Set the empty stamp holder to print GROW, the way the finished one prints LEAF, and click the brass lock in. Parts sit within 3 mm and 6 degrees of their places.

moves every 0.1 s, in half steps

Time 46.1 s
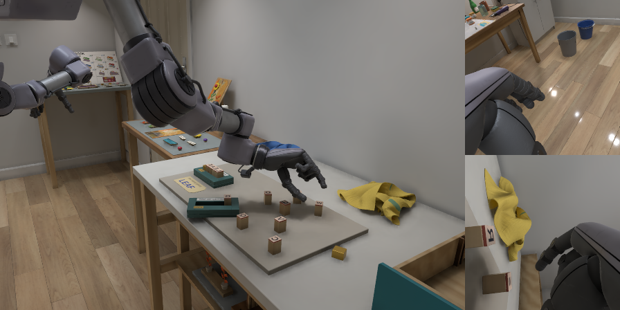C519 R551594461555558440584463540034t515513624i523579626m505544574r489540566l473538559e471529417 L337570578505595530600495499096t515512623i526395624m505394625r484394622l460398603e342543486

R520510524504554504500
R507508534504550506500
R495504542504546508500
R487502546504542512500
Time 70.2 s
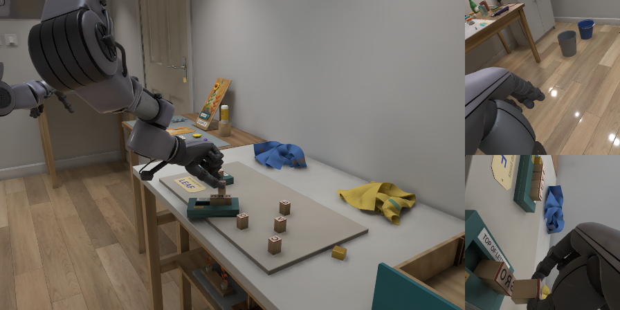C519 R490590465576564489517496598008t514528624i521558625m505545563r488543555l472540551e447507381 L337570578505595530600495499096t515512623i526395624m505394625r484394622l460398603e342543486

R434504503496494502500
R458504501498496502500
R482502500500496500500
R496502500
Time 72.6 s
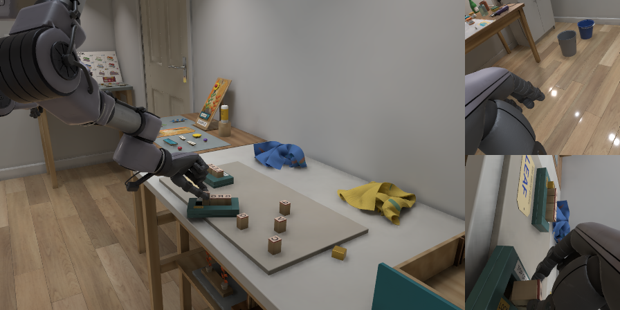C519 R483598467574567495515492599009t513527624i521557625m505545563r488543555l472540551e431513384 L337570578505595530600495499096t515512623i526395624m505394625r484394622l460398603e342543486

R500502496518500500500
R500504494518500500500
R502506494516500500500
R502506494514500500500
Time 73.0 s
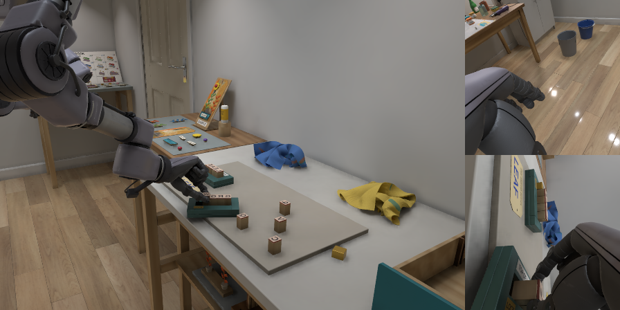C519 R483599466573568504514479597009t514527624i521557625m505545563r488543555l472540551e427512384 L337570578505595530600495499096t515512623i526395624m505394625r484394622l460398603e342543486

R502506494510500500500
R502504498t506521494
hold
R502502500
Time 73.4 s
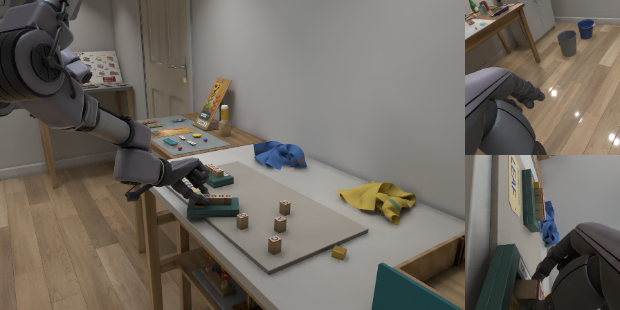C519 R483600465573568506514476596009t515527624i521557625m505545563r488543555l472540551e425513385 L337570578505595530600495499096t515512623i526395624m505394625r484394622l460398603e342543486

hold
hold
hold
R502500500t502511498i499490497
Rt499500500i500499500
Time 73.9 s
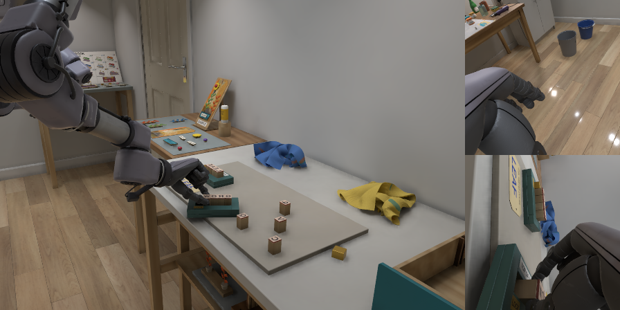C519 R483600465573568506514476596009t515527624i521558625m505545563r488543555l472540551e425513385 L337570578505595530600495499096t515512623i526395624m505394625r484394622l460398603e342543486

R504502500t500499500i500501500
hold
R502500500t501500500i500501500
Rt501499500i500501500
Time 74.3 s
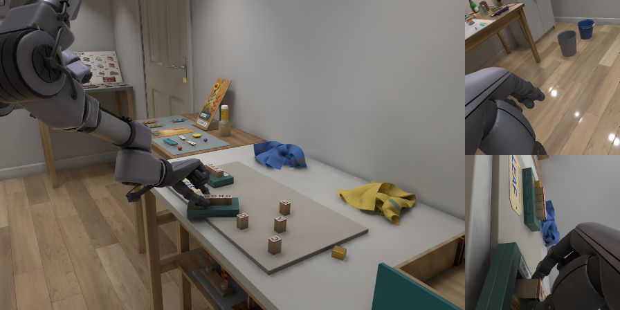C519 R484601465573568506514476596012t514525624i522560626m505545563r488543555l472540551e425513385 L337570578505595530600495499096t515512623i526395624m505394625r484394622l460398603e342543486

Rt501495500i501505500m500500501r500500501
R500498500t500492500i501512500m500499505r500498505l500499504
R500488500t500491500i501514500m500498507r500499505
R500474500t500492500i501512500m500498508r500499505l500499504
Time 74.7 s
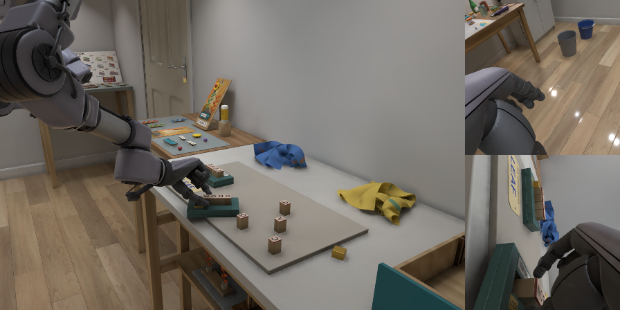C519 R484599465573568506514476596024t515518624i523570626m505544567r488542559l473539554e426512384 L337570578505595530600495499096t515512623i526395624m505394625r484394622l460398603e342543486

R506458496t500496500m500500506r500499505l500499504
R516448490500502500500t500499500r500499505l500499504
R540460477500508500500t500502500m500501502r500499504
R565478463500516500500m500500501
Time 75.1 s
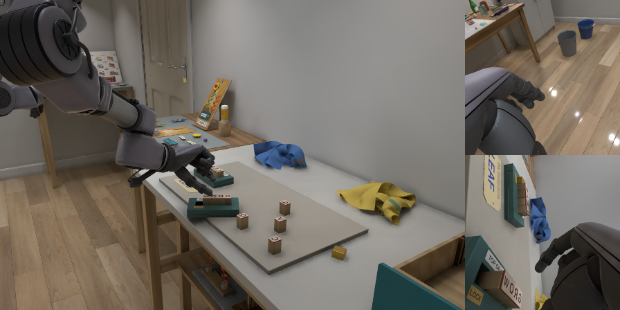C519 R488590462573568504517476596031t515515624i523577626m505544573r489541565l473538558e438504378 L337570578505595530600495499096t515512623i526395624m505394625r484394622l460398603e342543486

R579490455498520498500l500500501
R585496451498524498500
R587500449498526498500
R589500449498526498500
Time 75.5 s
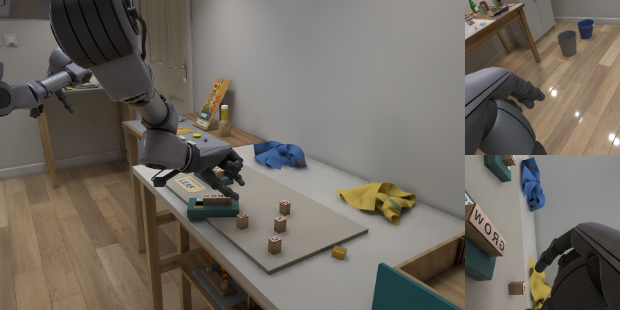C519 R506589452573568491532477592029t515516624i523577626m505544574r489540566l473538559e459498379 L337570578505595530600495499096t515512623i526395624m505394625r484394622l460398603e342543486

R589500449498526498500
R587502449498526496500
R587502449498526496500
R587502449496526498500
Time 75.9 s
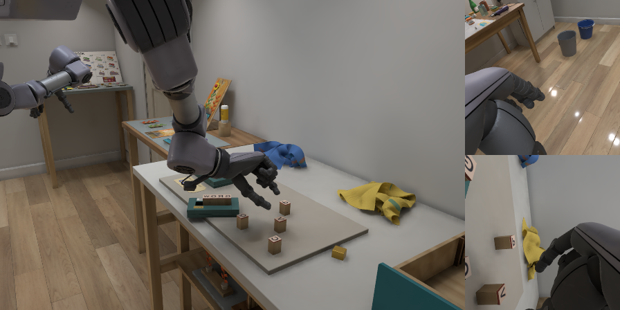C519 R525589440571566477549477584029t515516624i523577626m505544574r489540566l473538559e474493383 L337570578505595530600495499096t515512623i526395624m505394625r484394622l460398603e342543486

R589506451496526498500
R589514451498526498500
R581524451498522498500
R573530455498516498500
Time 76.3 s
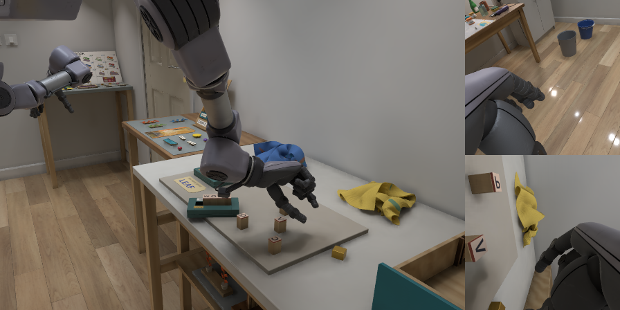C519 R543592429567565463563478575029t515516624i523577626m505544574r489540566l473538559e482493389 L337570578505595530600495499096t515512623i526395624m505394625r484394622l460398603e342543486

R553526469498512500500
R530518482
R516508490500504500500
R504502496
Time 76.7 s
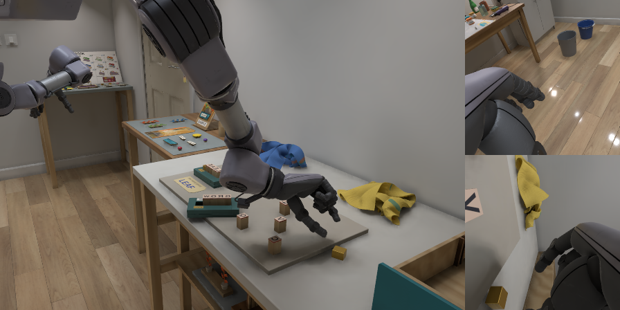C519 R552596424564564459567478571029t515516624i523577626m505544574r489540566l473538559e482497391 L337570578505595530600495499096t515512623i526395624m505394625r484394622l460398603e342543486

hold
hold
R506516496t500503500i500496500
R510530492500498500500t500505500i500495500
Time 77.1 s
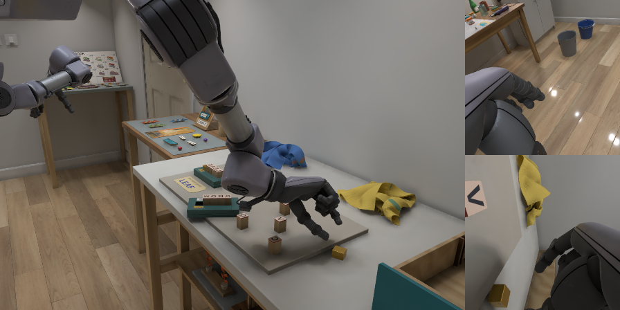C519 R552597423564564458567478571028t515516624i523576626m505544574r489540566l473538559e481499391 L337570578505595530600495499096t515512623i526395624m505394625r484394622l460398603e342543486

R510538490t500505500i500495500
R510538490t500504500i500496500
R508534494i500496499
R504530496t500509498i499490498m500500498r500500498l500500498
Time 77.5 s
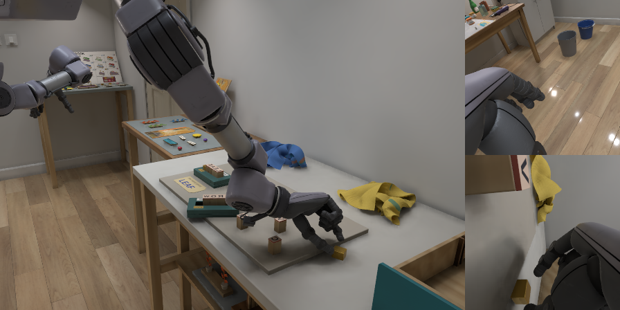C519 R555605422565564459567478571020t515522624i523570625m505544574r489540566l473538559e476508394 L337570578505595530600495499096t515512623i526395624m505394625r484394622l460398603e342543486

R502522498t500501500i500500501m500500501r500500501l500499500
R502514498t501506499i500496499m500500499r500500499
R502508500t500497501i501505501m500500501r500500501l500500501
hold
